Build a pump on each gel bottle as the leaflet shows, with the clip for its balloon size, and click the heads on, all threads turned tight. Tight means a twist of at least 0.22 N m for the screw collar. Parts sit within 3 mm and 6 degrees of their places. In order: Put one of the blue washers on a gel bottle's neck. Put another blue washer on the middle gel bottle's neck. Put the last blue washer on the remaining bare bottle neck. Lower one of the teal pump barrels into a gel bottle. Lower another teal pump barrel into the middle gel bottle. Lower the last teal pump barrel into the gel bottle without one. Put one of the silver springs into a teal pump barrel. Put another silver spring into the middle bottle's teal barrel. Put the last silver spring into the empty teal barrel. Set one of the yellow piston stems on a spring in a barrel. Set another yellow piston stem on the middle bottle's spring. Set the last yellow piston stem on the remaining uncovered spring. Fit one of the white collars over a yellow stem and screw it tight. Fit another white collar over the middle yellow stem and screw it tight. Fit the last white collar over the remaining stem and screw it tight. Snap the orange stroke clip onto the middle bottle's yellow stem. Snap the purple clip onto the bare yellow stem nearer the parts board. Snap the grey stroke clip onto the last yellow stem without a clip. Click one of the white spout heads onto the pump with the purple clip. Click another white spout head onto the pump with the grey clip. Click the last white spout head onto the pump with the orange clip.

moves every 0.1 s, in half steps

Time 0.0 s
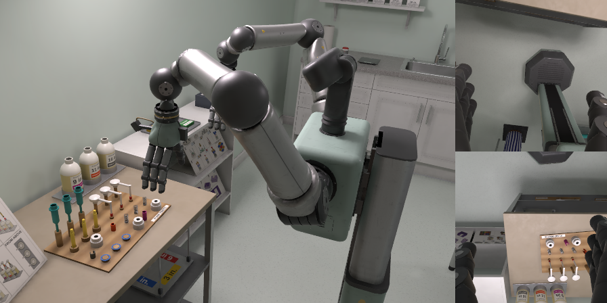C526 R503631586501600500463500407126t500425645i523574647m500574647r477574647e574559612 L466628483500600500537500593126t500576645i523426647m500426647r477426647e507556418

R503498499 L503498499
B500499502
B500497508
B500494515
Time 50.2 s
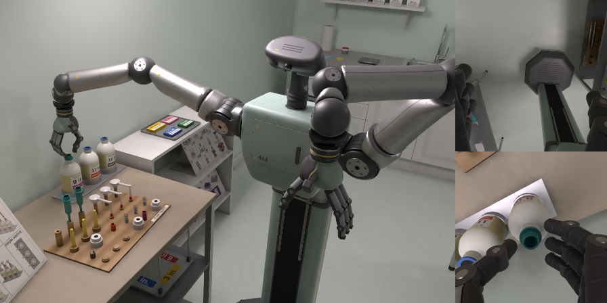C526 R351682614498600497428497430032t500474645i523523647m500524647r477523647e430596608 L552628440500600500418500557126t500576645i523426647m500426647r477426647e625556465

R529470431
R536478410i500502500r500502500
R538488404
R537496401
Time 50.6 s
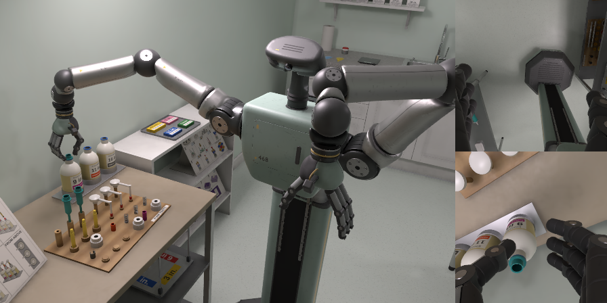C526 R357677596497600498428496430035t500473645i523526647m500526647r477526647e434590610 L552628440500600500418500557126t500576645i523426647m500426647r477426647e625556465

R536502398
R535506400
R534508399
R532508398
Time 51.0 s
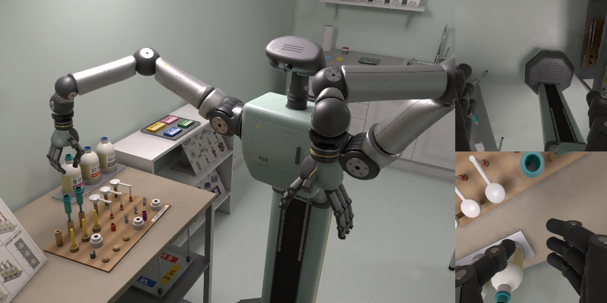C526 R364679573498600498428497430035t500473645i523526647m500526647r477526647e433588606 L552628440500600500418500557126t500576645i523426647m500426647r477426647e625556465

R533506396
R530506402
R526506408
R521504429
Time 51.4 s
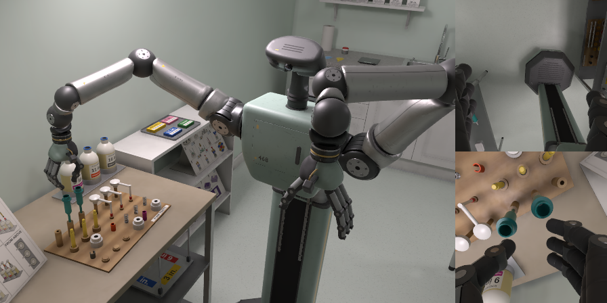C526 R370681554498600498428497430035t500473645i523526647m500526647r477526647e431587597 L552628440500600500418500557126t500576645i523426647m500426647r477426647e625556465

R515504455
R510504476
hold
R503498499
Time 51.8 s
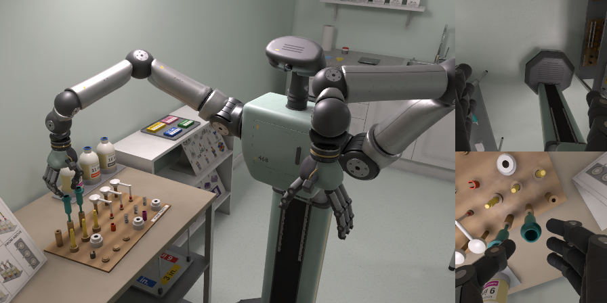C526 R372683545498600498428497430035t500473645i523526647m500526647r477526647e430587593 L552628440500600500418500557126t500576645i523426647m500426647r477426647e625556465

hold
hold
R502506501
R502516501
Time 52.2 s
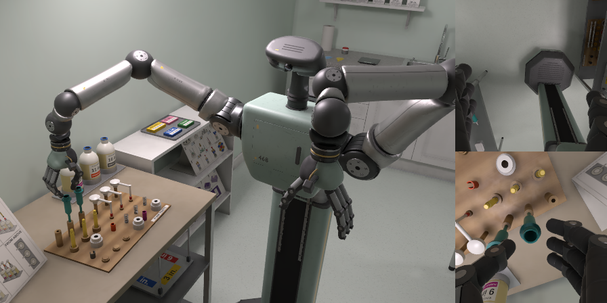C526 R372684545498600497428497430035t500473645i523526647m500526647r477526647e430588593 L552628440500600500418500557126t500576645i523426647m500426647r477426647e625556465

R502520501
R503520499499498502500t500502500i500498500m500498500r500498500
R503520499t500506500i500495500m500495500r500495500
R503516502i500495500m500495500r500495500
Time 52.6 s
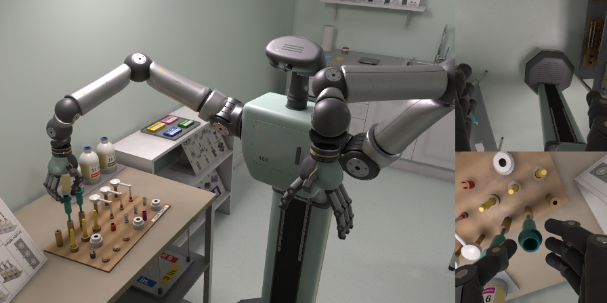C526 R372689544497600497429496430030t500475645i523523647m500523647r477523647e428590593 L552628440500600500418500557126t500576645i523426647m500426647r477426647e625556465

Rt500506500i500495500m500495500r500495500
R504500500t500506500i500495500m500495500r500495500
Rt500505500i500495500m500495500r500495500
Rt500503499i500499499m500498499r500499499
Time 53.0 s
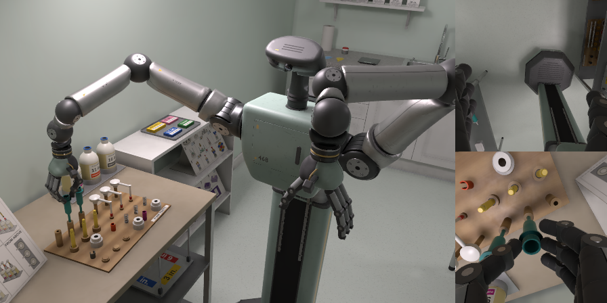C526 R372690544497600497429496430019t500481645i523518647m500518647r477518647e428591593 L552628440500600500418500557126t500576645i523426647m500426647r477426647e625556465

Rt500506498i500498499m500497499r500498499
R502498501t500506497i500498499r500498499
R502496501t500506498m500496499
R502484501i500498500m500495499r500498500
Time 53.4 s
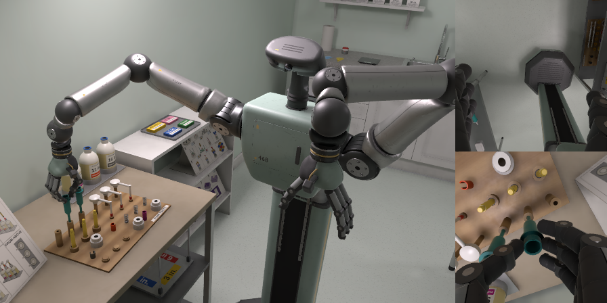C526 R372689545497600497429496430018t500483644i523516646m500519647r477516646e428591593 L552628440500600500418500557126t500576645i523426647m500426647r477426647e625556465

R504470500503500499500t500504499
R504446500m500494498
R503426502i500499500m500493498r500499500
R502414504
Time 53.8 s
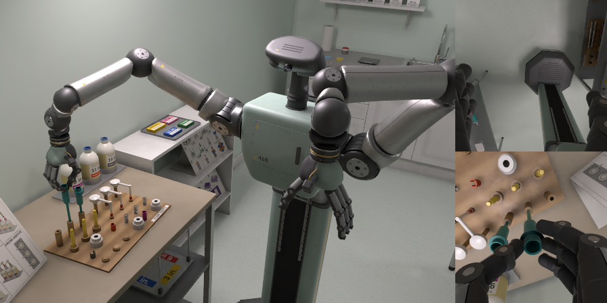C526 R372677545498600498429497430017t500483644i523515646m500519647r477515646e431586593 L552628440500600500418500557126t500576645i523426647m500426647r477426647e625556465

R499414509
R492428530
R483440553e516472500
R477452575e516478509
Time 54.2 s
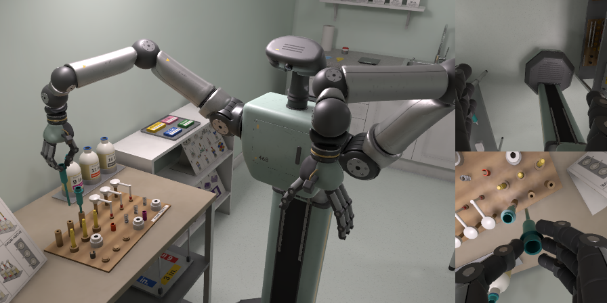C526 R368662553498600498429497430017t500483644i523514646m500519647r477514646e435579593 L552628440500600500418500557126t500576645i523426647m500426647r477426647e625556465

R479460587e513486517
R483468597e518484520
R488470600e518482520
R492472600e515488522
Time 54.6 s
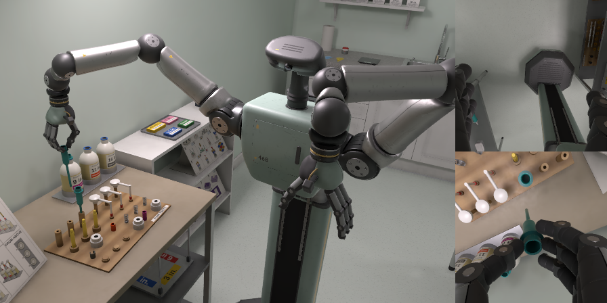C526 R365656571498600498429497430017t500483644i523514646m500519647r477514646e439575599 L552628440500600500418500557126t500576645i523426647m500426647r477426647e625556465

R494472601
R497474600
R501476600
R503478602
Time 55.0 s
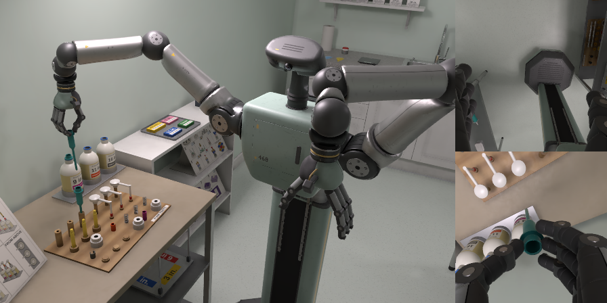C526 R363651593498600498429497430017t500483644i523514646m500519647r477514646e442574605 L552628440500600500418500557126t500576645i523426647m500426647r477426647e625556465

R503478602
R501478600
R501478600
R501482600
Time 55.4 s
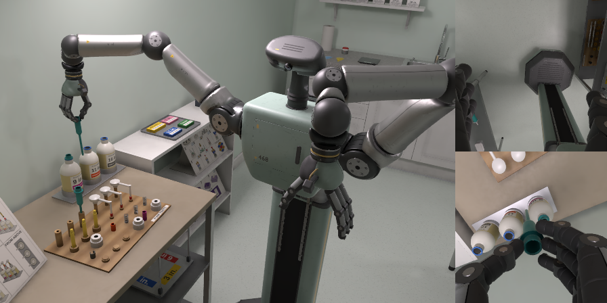C526 R363646618498600498429497430017t500483644i523514646m500519647r477514646e442574607 L552628440500600500418500557126t500576645i523426647m500426647r477426647e625556465

R500486602
R497490596500502500500
R495496580
R495500555
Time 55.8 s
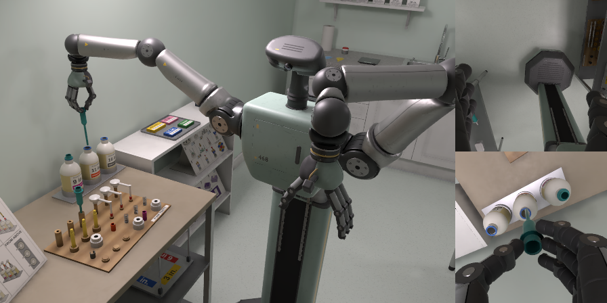C526 R361644637498600497428496430017t500483644i523514646m500519647r477514646e438580607 L552628440500600500418500557126t500576645i523426647m500426647r477426647e625556465

R499502534
R503500515502500501500
hold
R504496500502500501500
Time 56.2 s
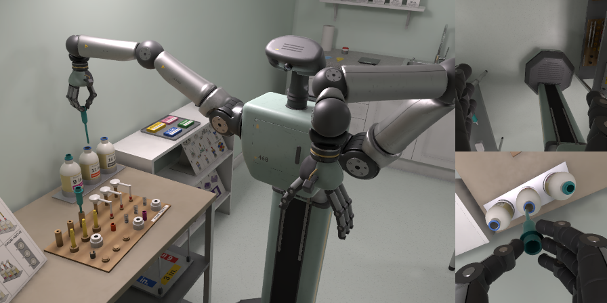C526 R361645640498600498428497430017t500483644i523514646m500519647r477514646e437582607 L552628440500600500418500557126t500576645i523426647m500426647r477426647e625556465

hold
R503500499
R502504501496500502500
R503508502491500504500
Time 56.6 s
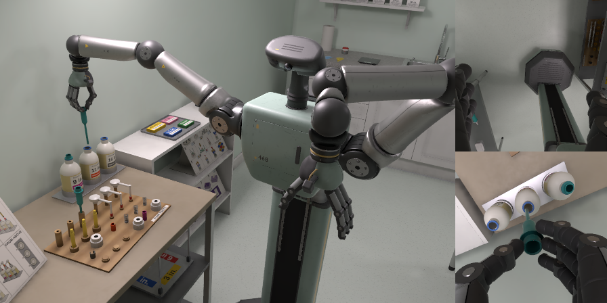C526 R361645640496600496428495430017t500483644i523514646m500519647r477514646e437582608 L552628440500600500418500557126t500576645i523426647m500426647r477426647e625556465

R505512503493500505500
R503518502
R503524499
R503534499
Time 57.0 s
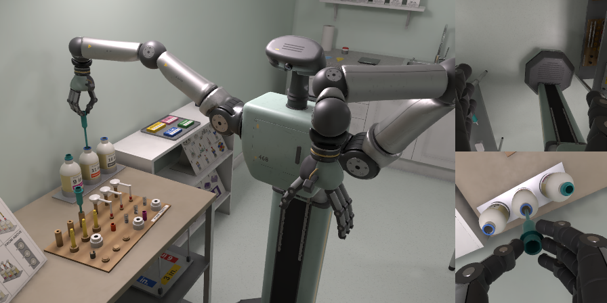C526 R361651641495600494429492430017t500483644i523514646m500519647r477514646e438583612 L552628440500600500418500557126t500576645i523426647m500426647r477426647e625556465

R504554500
R504572500
R504574500
R503566502
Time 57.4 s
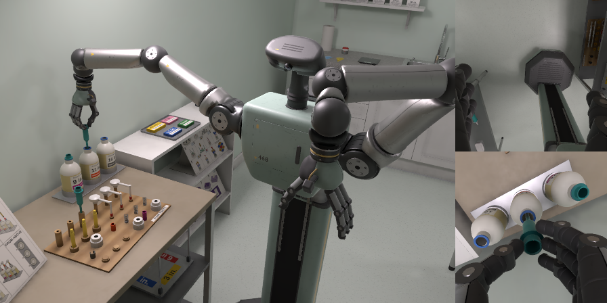C526 R361665641495600494429492430017t500483644i523514646m500519647r477514646e439589619 L552628440500600500418500557126t500576645i523426647m500426647r477426647e625556465

R503548502
R503534499
R504526498
R504526500
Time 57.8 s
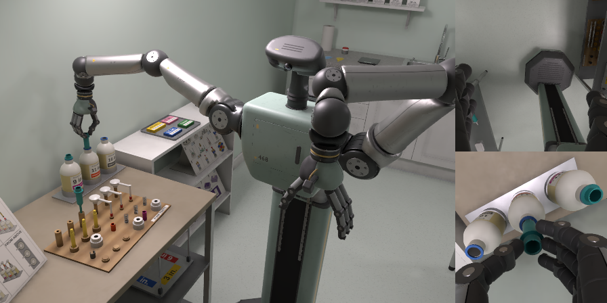C526 R361675641495600494429492430017t500483644i523514646m500519647r477514646e439594623 L552628439500600500418500557126t500576645i523426647m500426647r477426647e625556465

R503532502
R504540500
R504540500
R504534500
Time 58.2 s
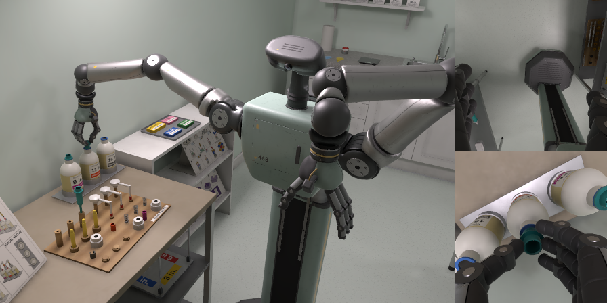C526 R361684641495600494429492430017t500483644i523514646m500519647r477514646e439598626 L552628440500600500418500557126t500576645i523426647m500426647r477426647e625556465

R504524500
R507516500
R505506499m500492498
hold
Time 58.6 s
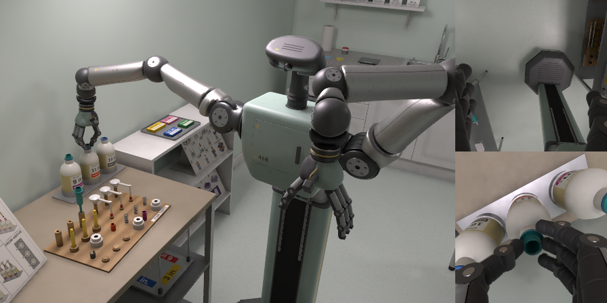C526 R362687641495600494429492430017t500483644i523514646m500518647r477514646e439600627 L552628440500600500418500557126t500576645i523426647m500426647r477426647e625556465

hold
Rt500503499m500494498
Rt500501500m500498499
Rt500499500m500501500
Ri500501500r500501500
Rt500499500i500502500m500501500r500502500
Rt500499500m500501500
Rt500497500i500504500m500503500r500504500
Rt500493500i500507500m500505500r500507500
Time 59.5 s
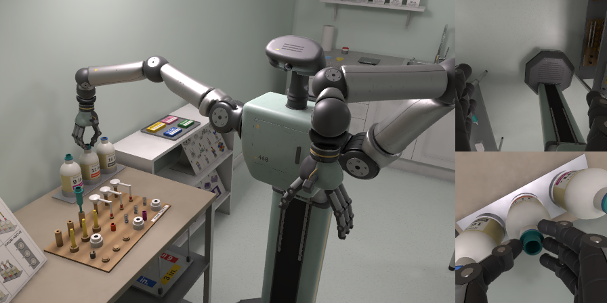C526 R362687641495600494429492430023t500480645i523517646m500522647r477517646e439600627 L552628440500600500418500557126t500576645i523426647m500426647r477426647e625556465

Ri500507501m500504500r500507501
Rm500502500
hold
hold
R503496502i500501500r500501500
